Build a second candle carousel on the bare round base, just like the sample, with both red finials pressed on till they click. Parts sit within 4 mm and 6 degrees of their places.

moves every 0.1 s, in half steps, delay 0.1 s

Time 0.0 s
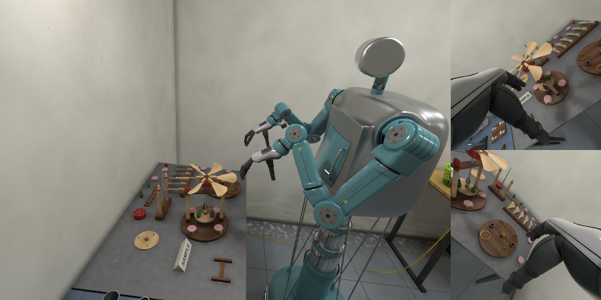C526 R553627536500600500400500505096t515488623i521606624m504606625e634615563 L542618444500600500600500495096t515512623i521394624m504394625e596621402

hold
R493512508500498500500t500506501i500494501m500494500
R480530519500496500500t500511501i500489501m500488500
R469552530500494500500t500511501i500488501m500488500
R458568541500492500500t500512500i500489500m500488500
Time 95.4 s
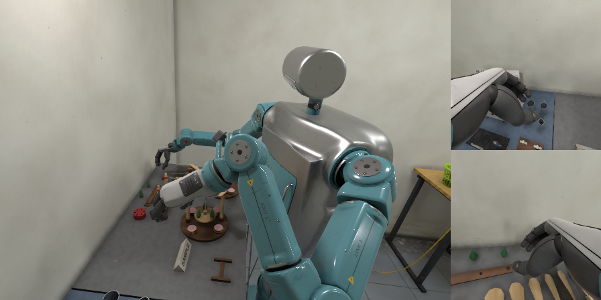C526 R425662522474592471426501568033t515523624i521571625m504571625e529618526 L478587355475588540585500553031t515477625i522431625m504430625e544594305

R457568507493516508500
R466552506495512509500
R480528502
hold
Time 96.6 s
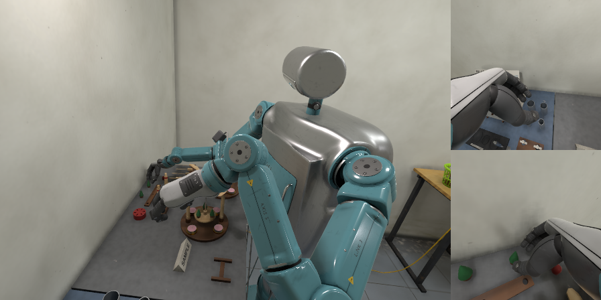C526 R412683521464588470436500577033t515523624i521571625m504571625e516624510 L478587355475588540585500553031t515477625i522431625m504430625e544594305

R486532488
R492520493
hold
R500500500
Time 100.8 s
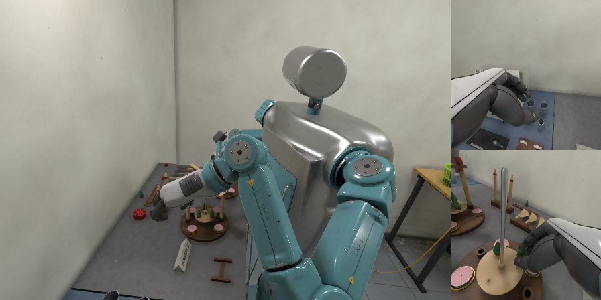C526 R505669536506588453401500487014t516532625i521561625m504560626e584606529 L478587355475588540585500553031t515477625i522431625m504430625e544594305

hold
hold
R502508501
R502514501
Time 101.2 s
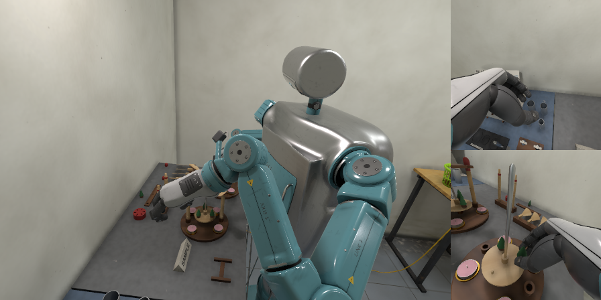C526 R507669536507588453401500485014t516532625i521561625m504560626e584606529 L478587355475588540585500553031t515477625i522431625m504430625e544594305

R500516500
R500516500
R500514500
R500512500
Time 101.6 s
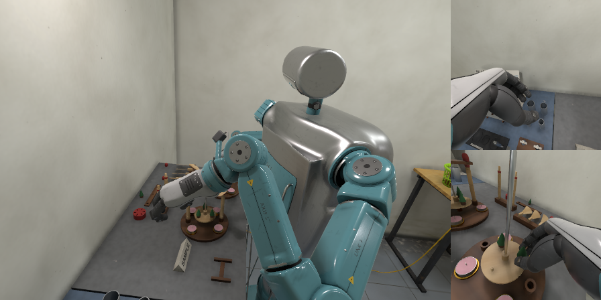C526 R507672536507588453401500485014t516532625i521561625m504560626e583608528 L478587355475588540585500553031t515477625i522431625m504430625e544594305

hold
hold
hold
Rt499502500i500499500m500499500
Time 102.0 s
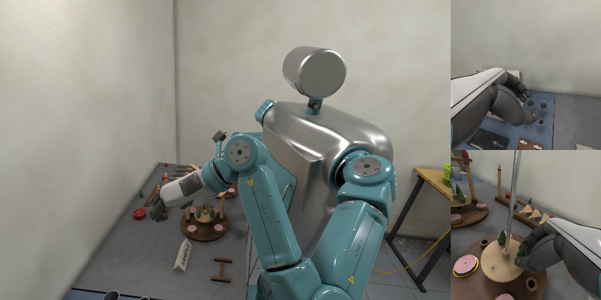C526 R507674536507588453401500485014t516532625i521561625m504560626e583608528 L478587355475588540585500553031t515477625i522431625m504430625e544594305

Rt501500500i500499500m500499500
Rt500499500i500501500m500501500
Rt500498500i500502500m500502500
Rt500498500i500503500m500503500
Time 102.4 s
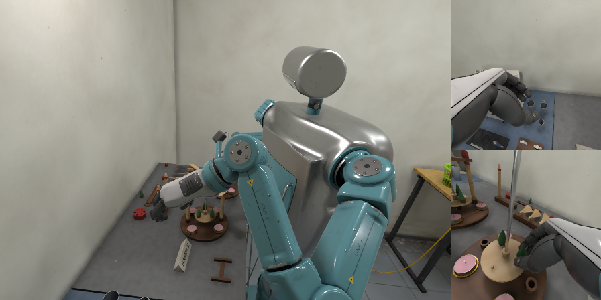C526 R507674536507588453401500485016t516530625i521562625m504560626e583608528 L478587355475588540585500553031t515477625i522431625m504430625e544594305

Rt500497500i500503500m500503500
Rt500494499i500507500m500509499
Ri500505500
Rt499497500
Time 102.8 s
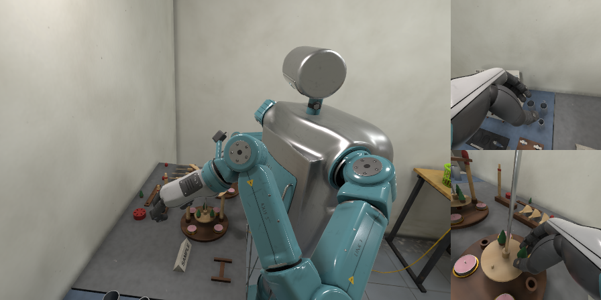C526 R507674536507588453401500485024t516527625i521566625m504565626e583608528 L478587355475588540585500553031t515477625i522431625m504430625e544594305

Ri500501500m501501500
hold
hold
R500484500t500499499i500501500m500501500
R500464500
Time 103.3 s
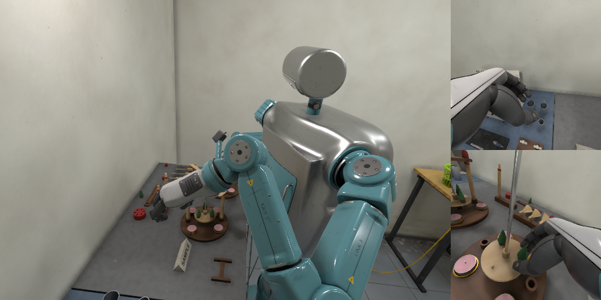C526 R507674536507588453401500485031t515523625i521570625m504570625e583608528 L478587355475588540585500553031t515477625i522431625m504430625e544594305

R498452499500492504500t500499500
R493448496499484506500
R479448493499476509500e481500512
R462450490503472511500e468504516
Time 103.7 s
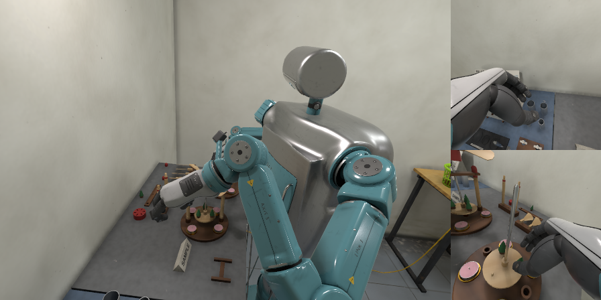C526 R505662535508588454403496475033t515522624i521570625m504571625e583605530 L478587355475588540585500553031t515477625i522431625m504430625e544594305

R441462482510472510500
R423480474516476509500
R410502469518480508500
R404516470523484508500
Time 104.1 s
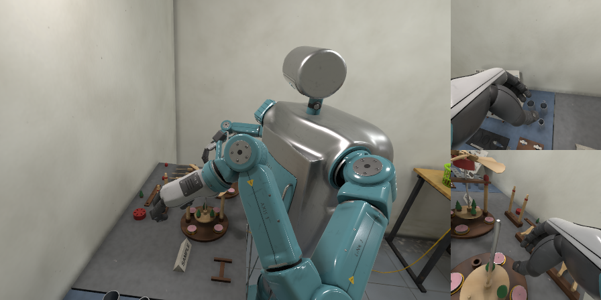C526 R492657532509592463409493459033t515522625i521570625m504571625e575605534 L478587355475588540585500553031t515477625i522431625m504430625e544594305

R403522468525486509500
R404524466525488509500
R406524462525488509500
R407522458525486512500e424498507
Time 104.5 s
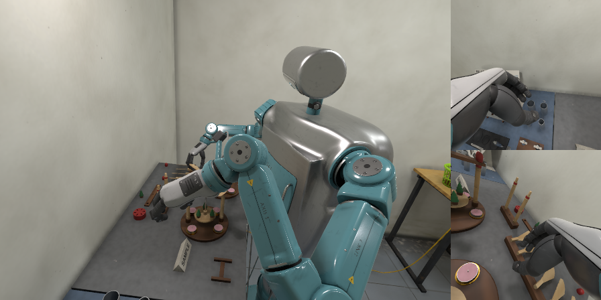C526 R472662525507598481415496448033t515522625i521570625m504571625e559607538 L478587355475588540585500553031t515477625i522431625m504430625e544594305

R409518454524486514500
R411514451523484516500
R411508446522482517500
R413506443521482519500
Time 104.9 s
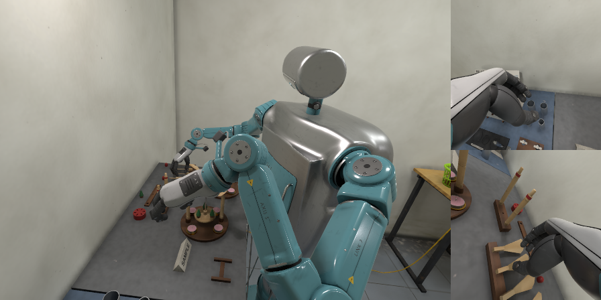C526 R452666516498600499422498438033t515522625i521570625m504571625e542607538 L478587355475588540585500553031t515477625i522431625m504430625e544594305

R413508443520482521500
R412512445520482521500
R412520449520482521500
R410528455519484520500
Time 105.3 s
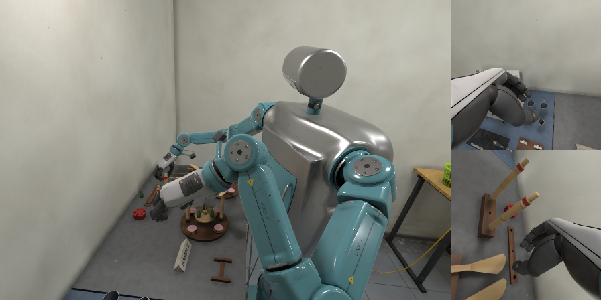C526 R432668505484598513431498427033t515522625i521570625m504571625e526610531 L478587355475588540585500553031t515477625i522431625m504430625e544594305

R410534460517484519500
R413538466517484519500
R427536474514488515500
R445530480511490513500
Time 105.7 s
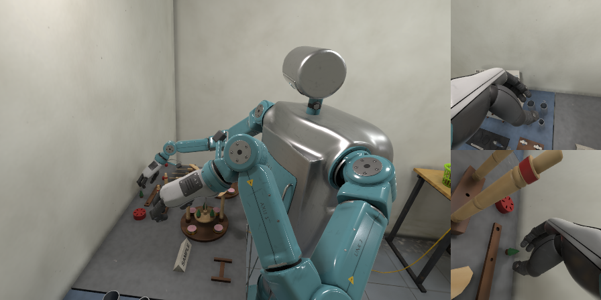C526 R413674498469592523440500420033t515522625i521570625m504571625e511615518 L478587355475588540585500553031t515477625i522431625m504430625e544594305

R469518487
R490508494
hold
hold
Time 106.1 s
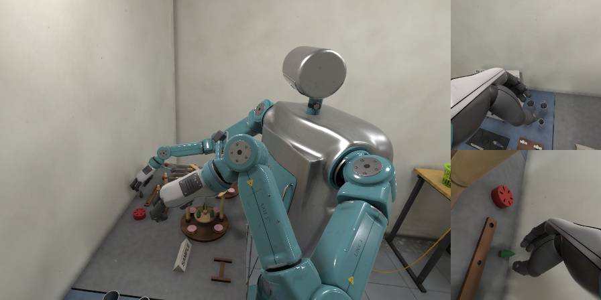C526 R407677496464590525443500418033t515522625i521570625m504571625e505615510 L478587355475588540585500553031t515477625i522431625m504430625e544594305

hold
hold
R499516497
R499530497
R499538497
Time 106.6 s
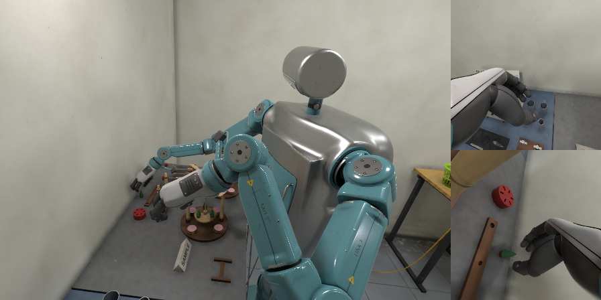C526 R407679496464590525443500418033t515522625i521570625m504571625e504616509 L478587355475588540585500553031t515477625i522431625m504430625e544594305

R500538500502500501500
R500536500
R500532500
R500520500
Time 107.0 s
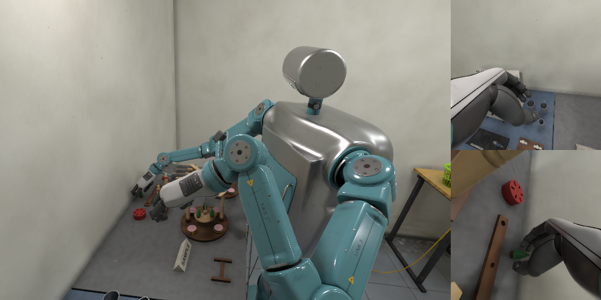C526 R407687496464590525443500418033t515522625i521570625m504571625e502617504 L478587355475588540585500553031t515477625i522431625m504430625e544594305

hold
hold
R500500500
Rt500504500i500498500m500498500
Rt500506500i500495500m500495500
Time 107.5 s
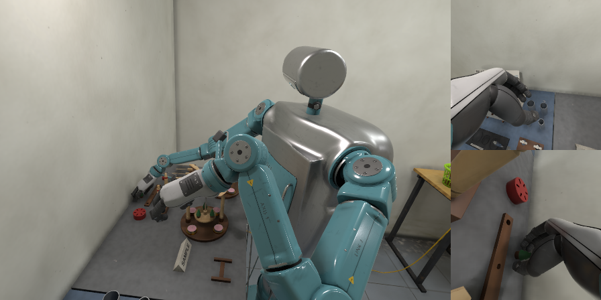C526 R407689496464590525443500418033t515522625i521570625m504571625e501617502 L478587355475588540585500553031t515477625i522431625m504430625e544594305

hold
Rt500505500i500495500m500495500
Rt500505500i500495500m500495500
Ri500495500m500495500
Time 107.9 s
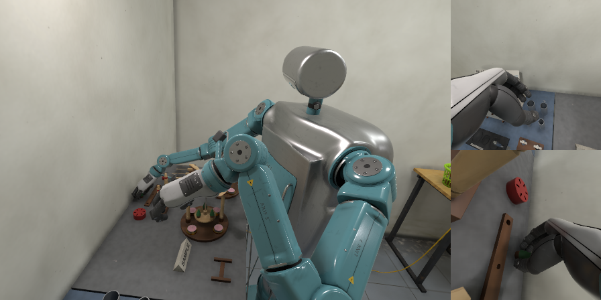C526 R407689496464590525443500418022t515528625i521565625m504566625e501617502 L478587355475588540585500553031t515477625i522431625m504430625e544594305

Rt500505500i500495500m500495500
Rt500500499i500495500m499500500
Rt500504498i500498499m500499499
hold
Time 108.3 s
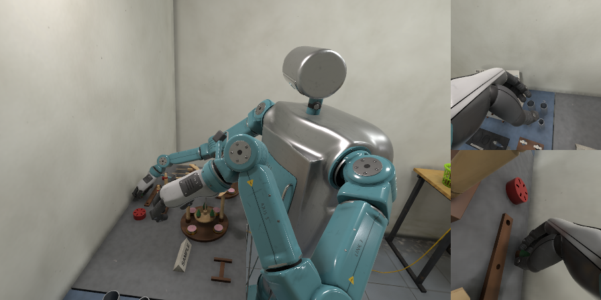C526 R407689495464590525443500418016t515530625i522560626m504562626e501617502 L478587355475588540585500553031t515477625i522431625m504430625e544594305

R500498500t500505499
R502482501499496497500
R505464503498490496500m500498500
R520444509495480493500
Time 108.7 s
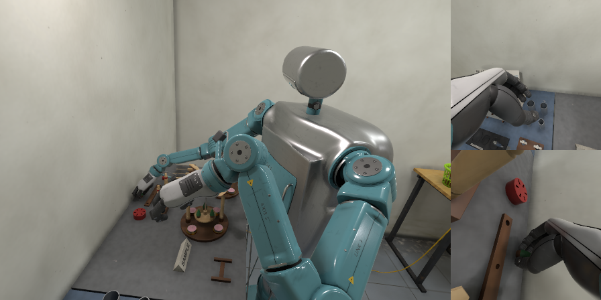C526 R407687496464590524444500417015t515532624i522561625m504562625e502616505 L478587355475588540585500553031t515477625i522431625m504430625e544594305

R536430514494474490500
R552424518494472490500
R565426519494474490500
R573430521497478489500
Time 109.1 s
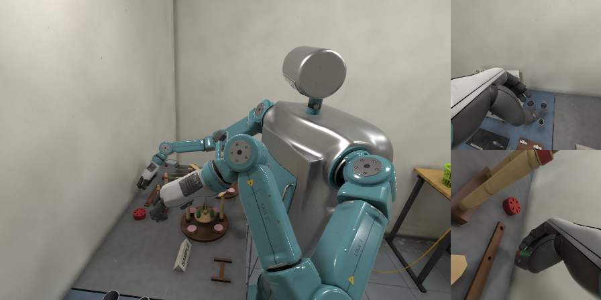C526 R414674498466593516458501409015t515532624i522561625m504562626e507613515 L478587355475588540585500553031t515477625i522431625m504430625e544594305

R577434523497480489500
R578436524498482492500
R581438524498484492500
R584444523498484492500
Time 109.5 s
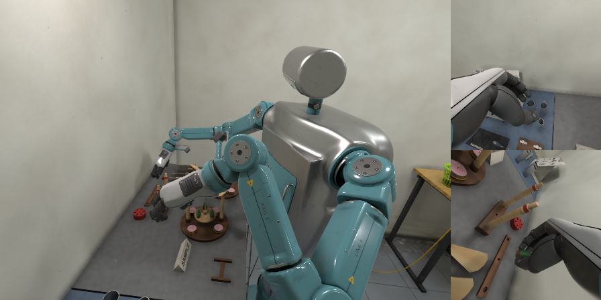C526 R433658503471595510473502404015t515532624i522561625m504562626e521604534 L478587355475588540585500553031t515477625i522431625m504430625e544594305

R586448519500482493500
R590454517500482496500
R593460514499484497500
R598468515498484499500
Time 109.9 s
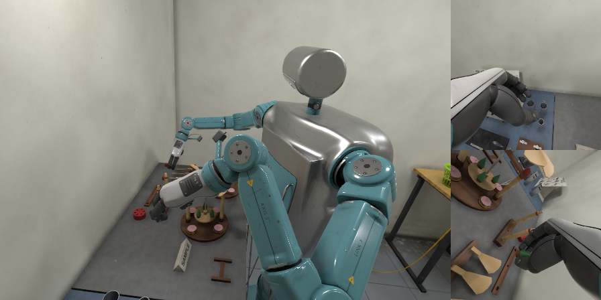C526 R449649507473596507484502401015t515532624i522561625m504562626e532597542 L478587355475588540585500553031t515477625i522431625m504430625e544594305

R600476514498484499500
R602486510499484502500
R604494507498484503500
R605504505497486505500
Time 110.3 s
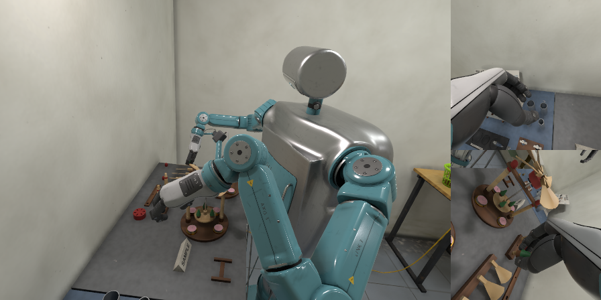C526 R470643509471596503496502400015t515532624i522561625m504562626e551600543 L478587355475588540585500553031t515477625i522431625m504430625e544594305

R603512501496486507500
R602520499496486507500
R602526499495486509500
R598532506495484509500e591522437
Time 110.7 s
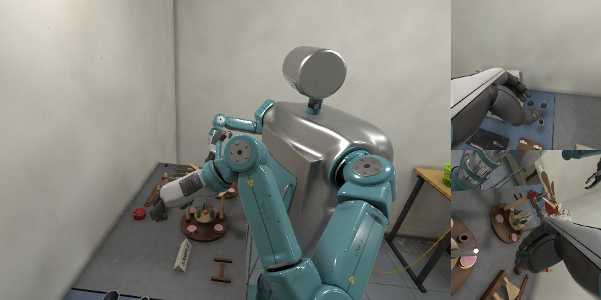C526 R492645509466594497507499400015t515532624i522561625m504562626e573604536 L478587355475588540585500553031t515477625i522431625m504430625e544594305

R596540514495482509500e576524433
R585550525498480508500e554524439
R572558539499478506500e533516459
R552564553500474504500e503506490
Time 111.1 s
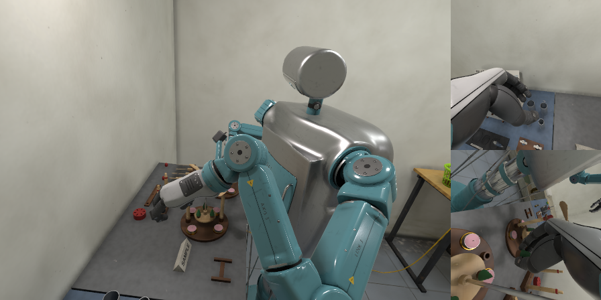C526 R512653512460591489520497402015t515532624i522561625m504562626e590608522 L478587355475588540585500553031t515477625i522431625m504430625e544594305

R533566563502474504500
R512556560505478503500
R500544548504484500500
R496524528
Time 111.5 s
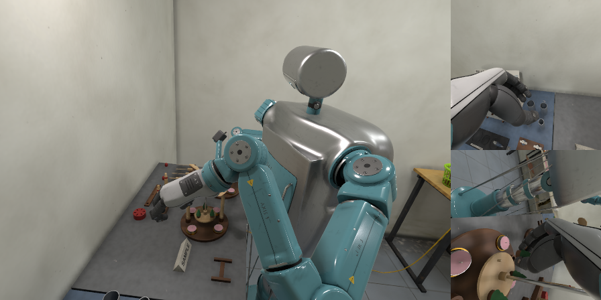C526 R520666524459590483537499407015t515532624i522561625m504562626e588609523 L478587355475588540585500553031t515477625i522431625m504430625e544594305

R498508511503498499500
hold
hold
R502504501500500504500
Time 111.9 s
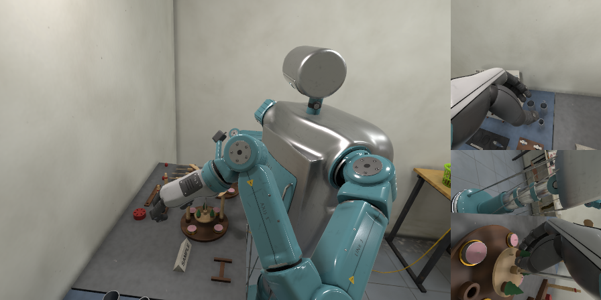C526 R520670527460590482540500409015t515532624i522561625m504562626e585610525 L478587355475588540585500553031t515477625i522431625m504430625e544594305

R502508504498500511500
R502508504
R502508501
R500512500
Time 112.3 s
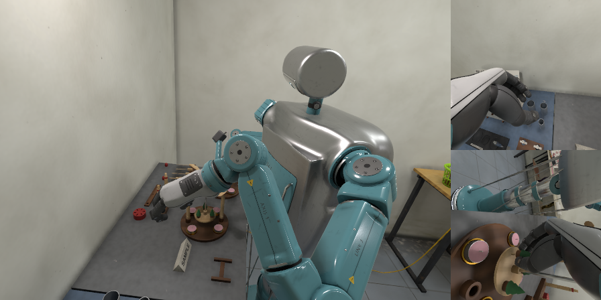C526 R520671528456588482540501409015t515532624i522561625m504562626e586610524 L478587355475588540585500553031t515477625i522431625m504430625e544594305

R500514500
R500514500
R500512500
R500508500
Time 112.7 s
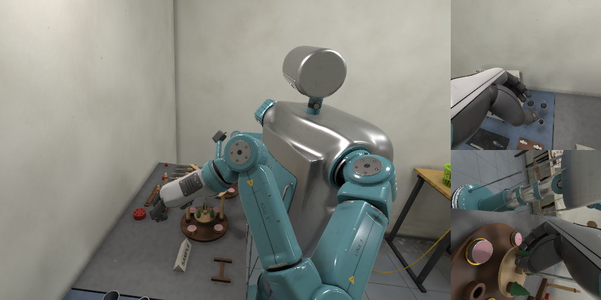C526 R520673528456588482540501409015t515532624i522561625m504562626e585611523 L478587355475588540585500553031t515477625i522431625m504430625e544594305

hold
hold
hold
R500500500499500502500t500502500i500499500m500499499
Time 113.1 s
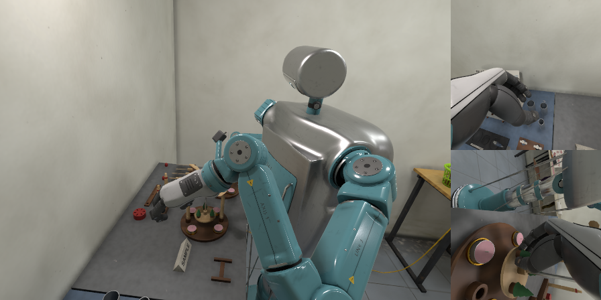C526 R520674528456588482540501409015t515532624i522561625m504562626e585612523 L478587355475588540585500553031t515477625i522431625m504430625e544594305

Rt499500500i500499500m500499500
Rt500499500i500501500m500501500
Rt500498500i500502500m500502500
Rt500498500i500503500m500503500
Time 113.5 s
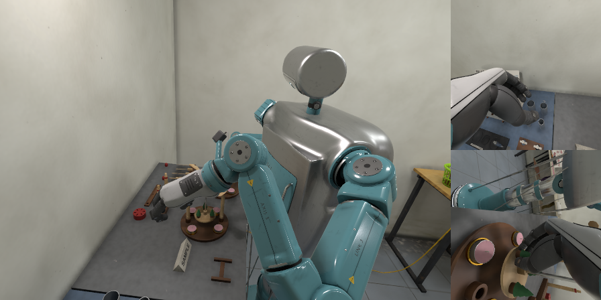C526 R520674528455587481540501408016t515531624i522561625m504563626e585612523 L478587355475588540585500553031t515477625i522431625m504430625e544594305

Rt500497500i500504500m500503500
Rt500495500i500507500m500506500
Rt500495500
hold
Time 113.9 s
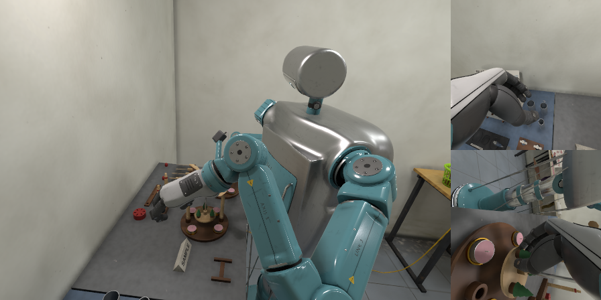C526 R520674528455587481540501408024t515527624i522566625m504567626e585612523 L478587355475588540585500553031t515477625i522431625m504430625e544594305

Ri499501500
hold
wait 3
R500482500t501501500i500499500m500499500
R500462500500502500500
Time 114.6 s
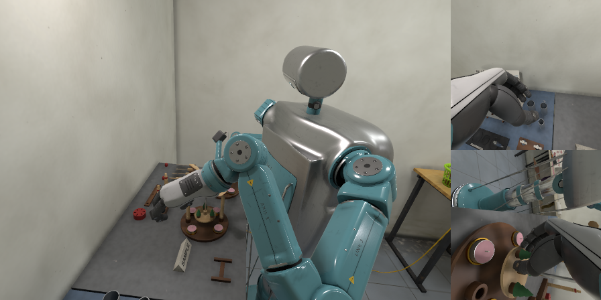C526 R520674528455587481540501408031t515524624i521570625m504570626e585612523 L478587355475588540585500553031t515477625i522431625m504430625e544594305

R498446499499510497500
R496438500498518496500
R489428498495526497500
R479422500493534496500
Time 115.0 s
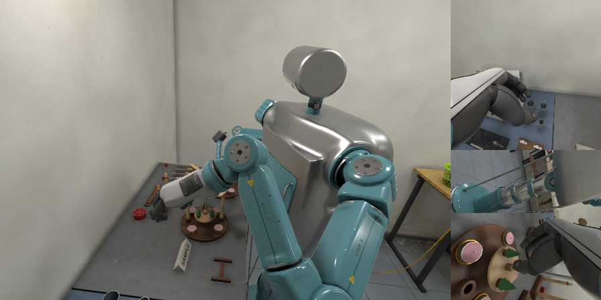C526 R519664528455588484534500406029t515525624i521569625m504569626e589609523 L478587355475588540585500553031t515477625i522431625m504430625e544594305

R468422500493536496500
R455428502492536498500
R441438503492538498500
R426450504495538497500
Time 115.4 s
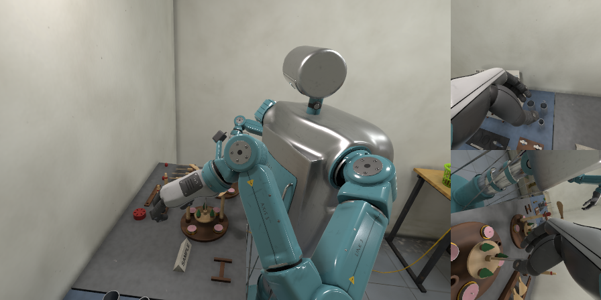C526 R513647528455589492509495401029t515525624i521569625m504569626e590607524 L478587355475588540585500553031t515477625i522431625m504430625e544594305

R412462505495536497500
R400472505497536498500
R394480504498534496500
R393486498498532496500
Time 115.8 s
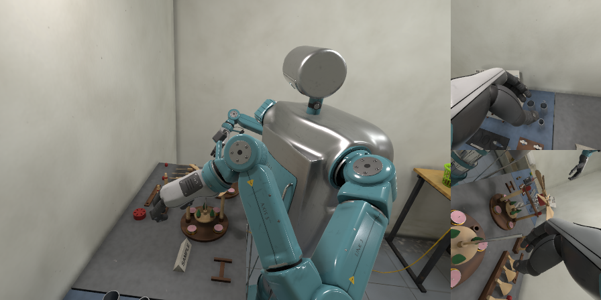C526 R495639529456590501481492402029t515525624i521569625m504569626e581608529 L478587355475588540585500553031t515477625i522431625m504430625e544594305

R393490489499530495500e429494535
R396490477498528492500
R401490459495524488500
R409488445495520485500
